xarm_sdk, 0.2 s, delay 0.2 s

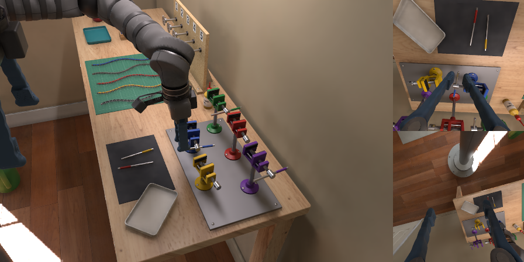R 327 -94 364, 0 0 -100, -14 99 0, 124. L 586 143 96, 9 2 -100, -14 99 0, 22. Camera 540 -472 677, 10 74 -66, 99 -10 4
right.set_servo_cartesian([327.0, -93.9, 364.4, 180.0, 0.0, -172.1])
right.set_gripper_position(850)
left.set_servo_cartesian([585.6, 143.2, 95.7, 179.7, 5.5, -172.2])
left.set_gripper_position(152)

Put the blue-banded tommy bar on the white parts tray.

right.set_servo_cartesian([326.9, -93.9, 364.4, 179.9, 0.0, -172.1])
left.set_servo_cartesian([590.5, 143.1, 80.7, 180.1, 6.2, -172.1])
